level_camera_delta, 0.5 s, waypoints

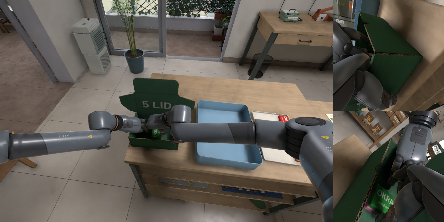R -48 622 417, 2 97 26, -97 -4 23, 35, tips 17 11 124, 27 81 125, 6 44 68, -13 41 61. L -153 627 442, -4 80 59, -100 -8 3, 16, tips 16 -31 123, 25 -63 124, 6 -63 124, -14 -64 121. Base. Head 0 49. Camera 1438, 0 75 66, 100 0 0

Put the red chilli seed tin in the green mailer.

R500475499500500500501t500500500i500501500m500500506r500499505 L500500500500500500499t500500500i500500500m500500500r500500500 B500500500
